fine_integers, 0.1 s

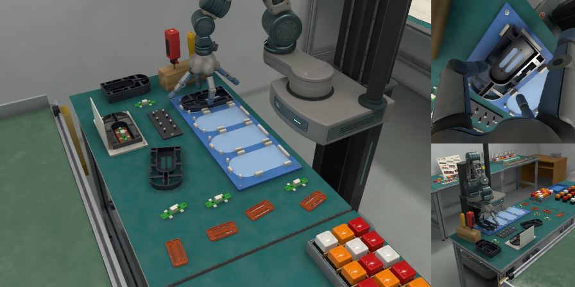R 330 -243 861, 0 0 -100, 11 99 0, 91, tips 0 -54 158, 124 0 138, 0 55 157, -124 0 138. Base. Camera 913 941 1675, -37 -69 -62, -88 47 -1
33026,-24343,86083,1658,31327,-39,9098,0,-5449,15764,12407,0,13809,0,5549,15750,-12370,0,13845,0,0,0

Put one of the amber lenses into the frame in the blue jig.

35163,-21126,86112,4465,31134,14,8169,0,-4852,15664,12277,0,13905,0,4598,15649,-12319,0,13919,-1,0,-3
